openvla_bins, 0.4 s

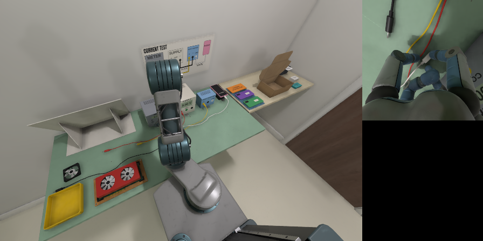R -77 53 872, 2 62 78, -9 -78 62, 25, tips 0 -22 157, 35 0 157, 0 22 157, 23 0 98. Base. Head -28 51. Camera 736, 0 -62 -78

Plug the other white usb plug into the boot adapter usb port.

127 128 128 128 128 128 40 128 128 128 128 128 128 128 128 128 128 128 128 128 128 128 128 128
